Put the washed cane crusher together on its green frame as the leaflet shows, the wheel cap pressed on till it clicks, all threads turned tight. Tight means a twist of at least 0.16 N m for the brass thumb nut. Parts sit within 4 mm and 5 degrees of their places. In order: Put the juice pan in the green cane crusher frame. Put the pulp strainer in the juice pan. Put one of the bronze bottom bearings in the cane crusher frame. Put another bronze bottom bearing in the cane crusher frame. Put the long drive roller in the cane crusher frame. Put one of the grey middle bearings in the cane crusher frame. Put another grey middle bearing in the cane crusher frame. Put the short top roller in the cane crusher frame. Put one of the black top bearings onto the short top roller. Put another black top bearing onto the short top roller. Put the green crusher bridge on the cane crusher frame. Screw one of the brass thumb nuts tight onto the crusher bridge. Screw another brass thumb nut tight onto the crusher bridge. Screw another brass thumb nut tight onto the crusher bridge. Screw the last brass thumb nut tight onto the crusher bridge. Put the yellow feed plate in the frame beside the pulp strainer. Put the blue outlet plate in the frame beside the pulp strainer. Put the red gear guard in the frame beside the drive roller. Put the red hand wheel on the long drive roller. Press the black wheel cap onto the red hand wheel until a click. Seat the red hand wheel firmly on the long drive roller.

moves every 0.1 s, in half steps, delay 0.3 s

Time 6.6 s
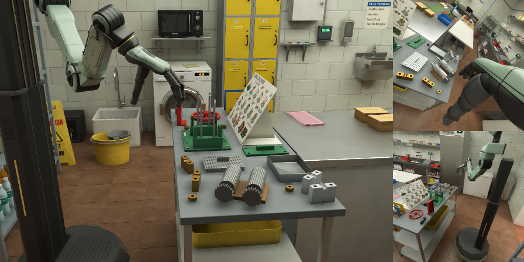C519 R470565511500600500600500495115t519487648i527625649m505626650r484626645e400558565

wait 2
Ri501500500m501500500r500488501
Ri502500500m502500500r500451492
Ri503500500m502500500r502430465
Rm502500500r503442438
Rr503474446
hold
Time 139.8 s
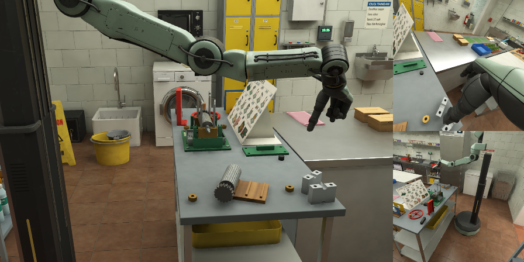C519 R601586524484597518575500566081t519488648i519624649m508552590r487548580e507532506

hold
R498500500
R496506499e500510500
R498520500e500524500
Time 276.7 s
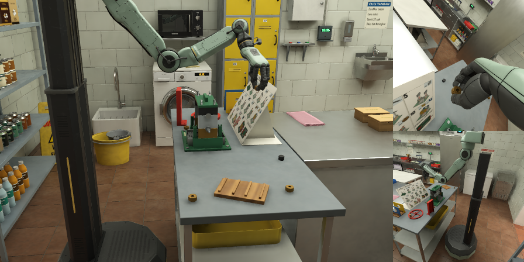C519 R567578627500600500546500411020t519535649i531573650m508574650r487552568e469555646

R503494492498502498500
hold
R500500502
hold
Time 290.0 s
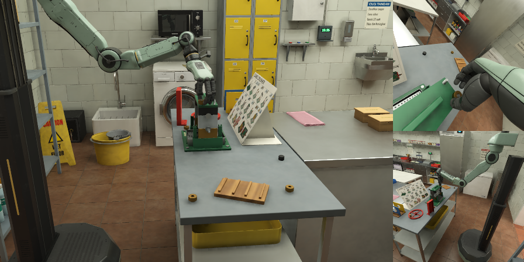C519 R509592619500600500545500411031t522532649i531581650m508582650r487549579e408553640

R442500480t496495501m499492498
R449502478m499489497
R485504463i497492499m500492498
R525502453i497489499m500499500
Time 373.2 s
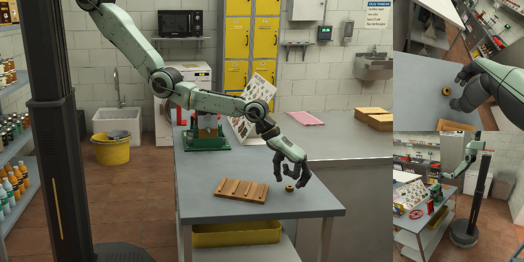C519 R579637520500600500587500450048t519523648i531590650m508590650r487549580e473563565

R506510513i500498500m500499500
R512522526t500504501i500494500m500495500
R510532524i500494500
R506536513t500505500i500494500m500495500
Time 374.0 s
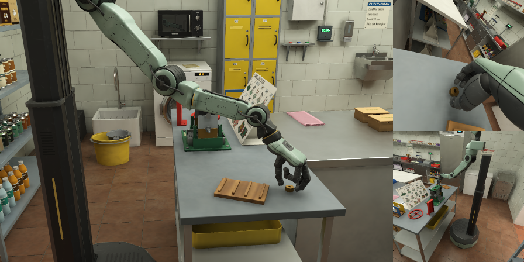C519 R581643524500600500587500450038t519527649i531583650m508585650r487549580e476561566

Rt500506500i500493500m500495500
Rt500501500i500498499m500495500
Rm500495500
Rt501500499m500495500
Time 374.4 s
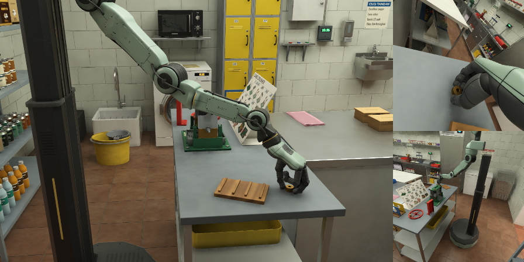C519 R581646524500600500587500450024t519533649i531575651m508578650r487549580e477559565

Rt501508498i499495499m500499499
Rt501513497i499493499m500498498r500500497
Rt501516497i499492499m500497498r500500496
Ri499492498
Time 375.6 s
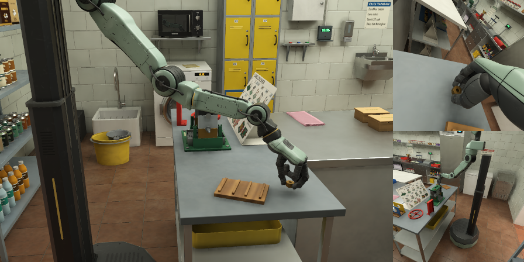C519 R581639524500600500586500450020t518535649i532573651m508574650r487549572e474562566

R477416445500512502500r500501498
R477416445500514502500
R476416447500514502500
R477414445498514502500
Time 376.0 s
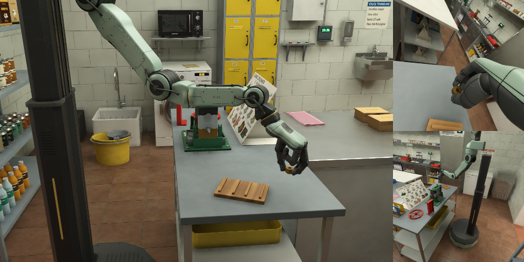C519 R576620513500600500583500444019t519535649i532573651m508574649r487550568e470565563

R477414445498514502500
R477416445500514502500
R475416443500512502500
R477414443500512502500
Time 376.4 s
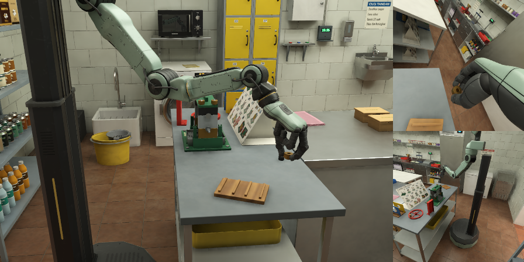C519 R571604503500600499577499436019t519535649i532573651m508574649r486551567e470563559

R476416447500512502500
R479426454498510502500
R482438461498508502500
R487450469500506502500
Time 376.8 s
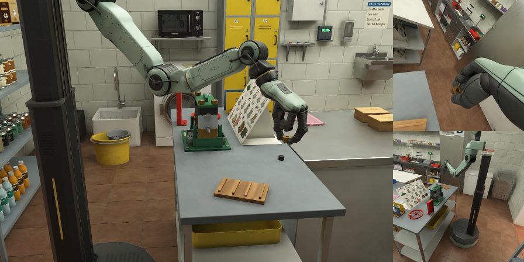C519 R565583490499600499570499428019t519535649i532573651m508574649r486551567e473556551

R490462476
R492476485500502502500
R495486491
R499492496
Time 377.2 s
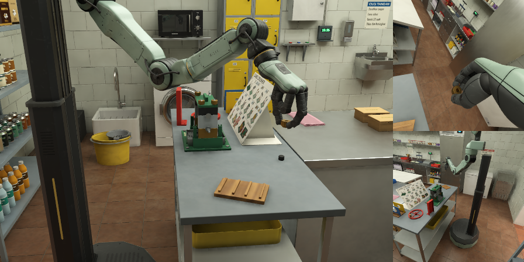C519 R562571482499600498566499425019t519535649i532573651m508574649r486551567e475552547

hold
hold
hold
B499500501
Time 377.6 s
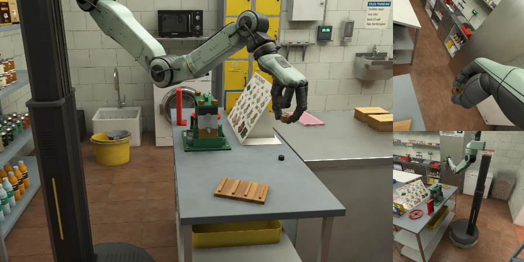C519 R561568480498600498565500424019t519535649i532573651m508574649r486551567e476549545

B497500505
B494500511
B491500517
B488500522
R499498504 B486500527
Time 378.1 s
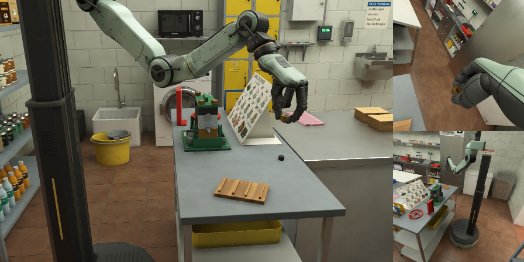C519 R561568481498600498566500425019t519535649i532573651m508574649r486551567e475549546

B483499533
R500498502 B479499538
B477499541
B475499545
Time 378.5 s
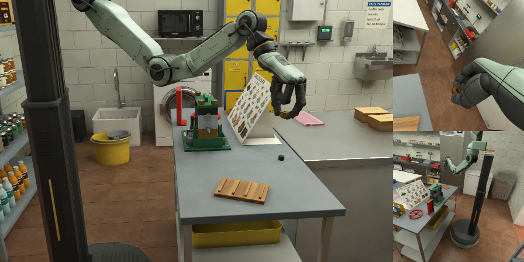C519 R563568494498600498571500430019t519535649i532573651m508574649r486551567e473549553

B472499550
B470499554
R499498502 B469498558
B467498562
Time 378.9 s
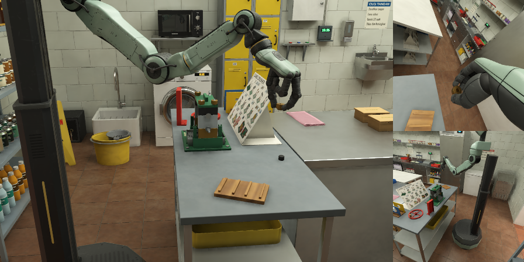C519 R564568513498600497579500438019t519535649i532573651m508574649r486551567e468549560

B465498562
B464498564
B463498567
R500500500 B463497569
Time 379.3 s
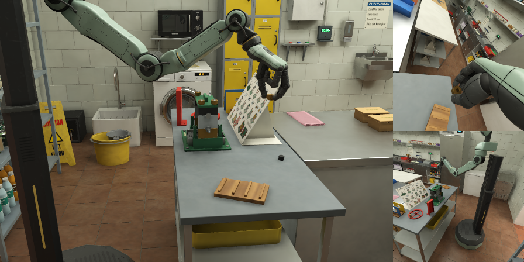C519 R561568547499600497589500455019t519535649i532573651m508574649r486551567e456549575

B462497569
B462497568
B462497567
B463497567
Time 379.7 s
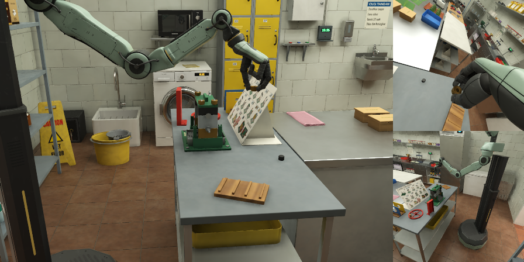C519 R550568581499600497597500475019t519535649i532573651m508574649r486551567e441549587

B463497566
B464497565
B465498563
Rt504515496m499495498r500501500 B466498560
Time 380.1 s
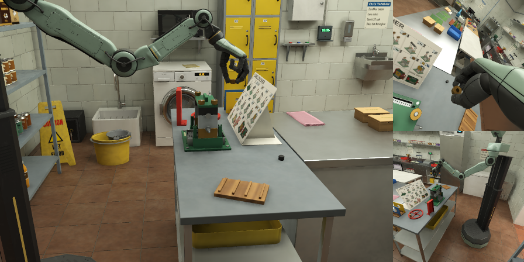C519 R534568608500600497600500493019t519535649i532573651m508574649r486551567e429549593

R501500497502500499500 B467498559
B469498556
B472498552
B474498548
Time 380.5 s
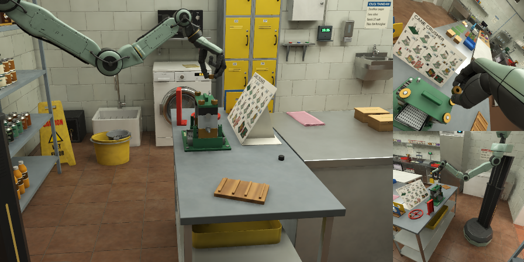C519 R513568633501600497599500513019t519535649i532573651m508574649r486551567e412549598

B476498543
R502500500 B478499538
R502498498 B481499534
B484499530
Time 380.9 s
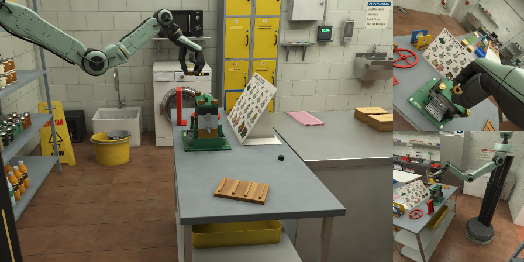C519 R491568651501600498596499529019t519535649i532573651m507574649r486552567e398550599

B486499526
B489499521
R502500500t502515497i498490497m500496499 B493499515
B496499509
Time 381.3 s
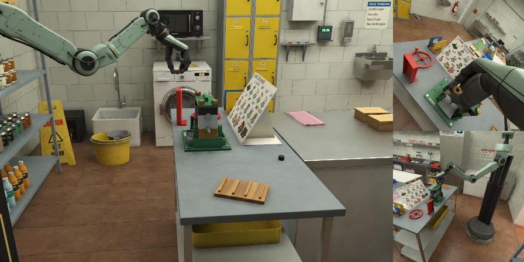C519 R476567659502600498592499539019t520535649i532573651m507574649r486552567e388550598

hold
B503499503
R500500500 B508499502
B513499503
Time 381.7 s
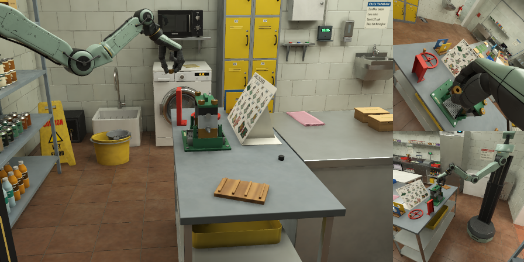C519 R470568663502600498590499543019t519535649i532573651m507574650r486552567e385550598

B518499504
B523499505
B528500507
B533500508
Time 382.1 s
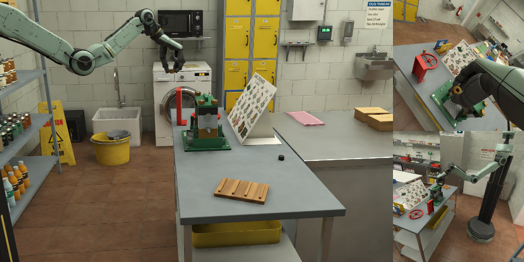C519 R471567665502600498590499543019t519535649i532573651m507574650r486552567e386550602

B538500507
B541500507
B545501508
B549501507
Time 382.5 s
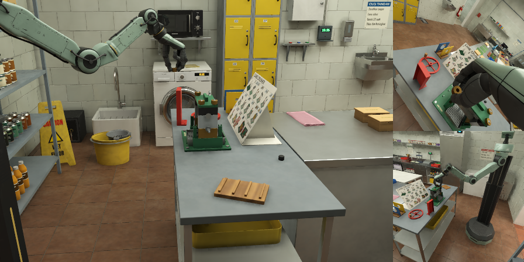C519 R474567678502600498591499542019t519535649i532573651m507574650r486552567e389550616

B553501505
B556501505
B558501505
B560501503
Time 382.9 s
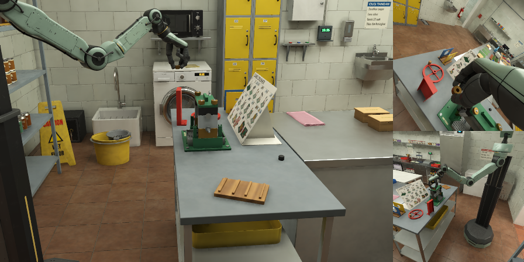C519 R477568699502600498590499543019t519535649i532573651m507574650r486552567e392550637

B562501502
B564501502
B565501502
B565501501
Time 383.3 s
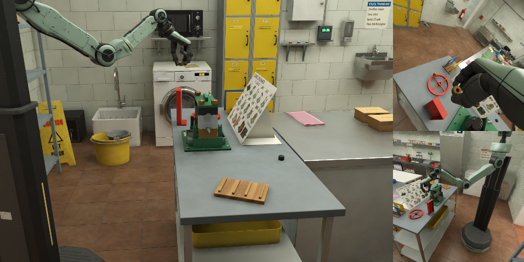C519 R479568723502600498590499544019t519535649i532573651m507574650r486552567e395550657

B566501500
B566501499
B565501499
B564501499
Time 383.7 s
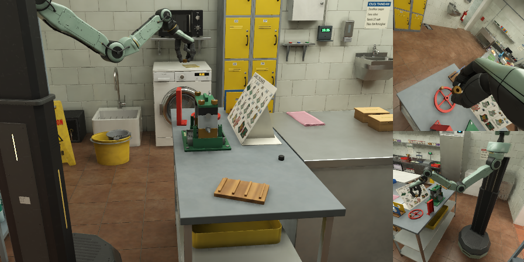C519 R484568755502600498590499544019t519535649i532573651m507574650r486552567e400550693

B563501499
B562501498
B559501498
B556500498
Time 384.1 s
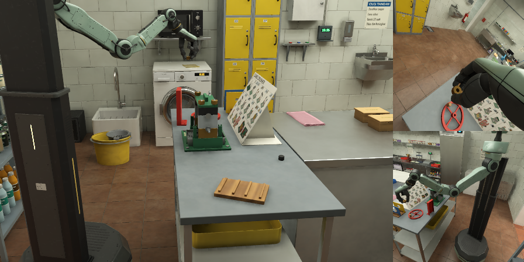C519 R487568781502600498590499545019t519535649i532573651m507574650r486552567e403550714

B553500498
B550500500
B547501501
B543501500
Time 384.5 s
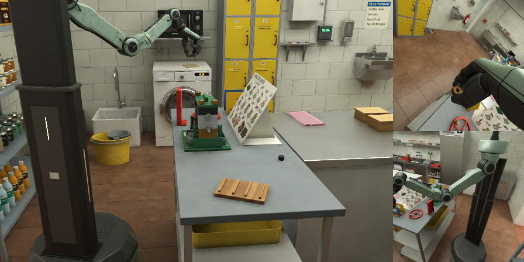C519 R492568809502600498590499544019t519535649i532573651m507574650r486552567e408550745

B539500499
B535500498
B530500500
B525500500
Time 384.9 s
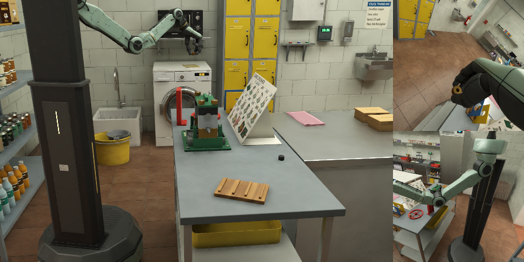C519 R494568830502600498589499545019t519535649i532573651m507574650r486552567e411550765

B520500500
B515500500
B509500501
B504500501
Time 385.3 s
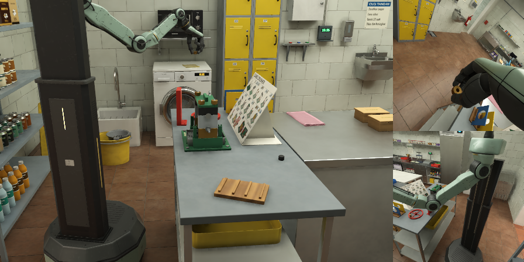C519 R497568842502600498590500544019t519535649i532573651m507574650r486552567e413550776

B502500500
B502500495
B502500489
B503500483
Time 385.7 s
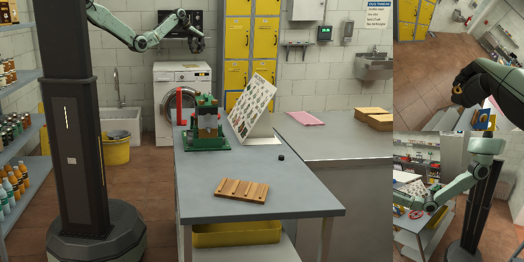C519 R498568845502600498590499544019t519535649i532573651m507574650r486552567e413550778

B505500477
R502500498 B507500471
B508500465
R502500498 B508500460
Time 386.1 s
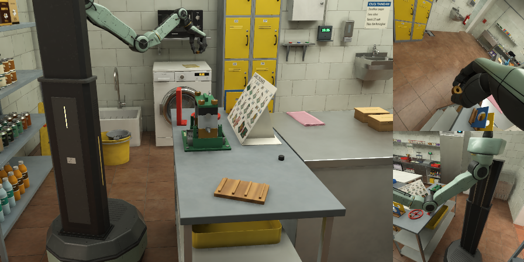C519 R503568840502600498591499541019t519535649i532573651m507574650r486552567e417550777

B509500456
B510500452
B512500447
B513500443
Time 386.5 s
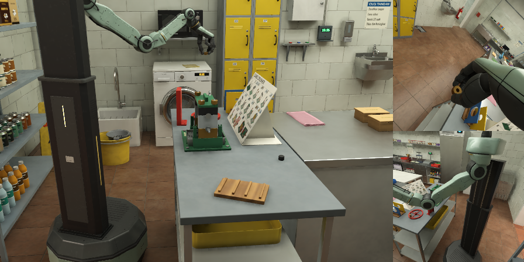C519 R518568825501600498595499530019t519535649i532573651m507574650r486552567e426550771

B513500440
R500498500500502500500 B513500437
B514499435
R501498497 B515499432
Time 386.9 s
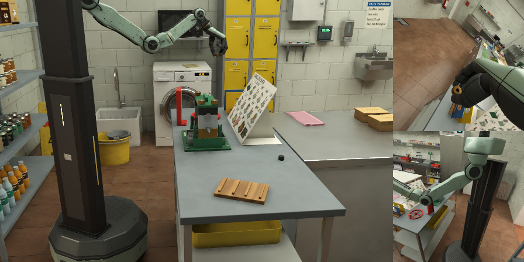C519 R536568801501600498599499515019t519535649i532573651m507574650r486552567e437550763

R501500497 B515499431
B515499430
B515499429
B516499429
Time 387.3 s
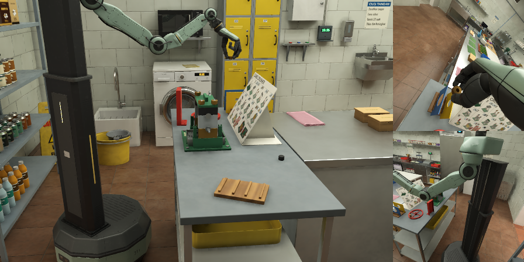C519 R553568768500600497600499494019t519535649i532573651m507574650r486552567e448549750

B516499429
B515499430
B514499432
B514499434
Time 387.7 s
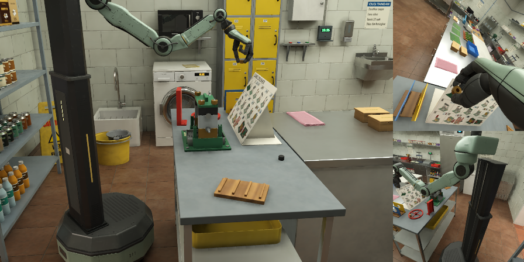C519 R562568734500600497597499476019t519535649i532573651m507574650r486552567e455549738

B514499436
B514499439
B513499443
R501500503 B512499447
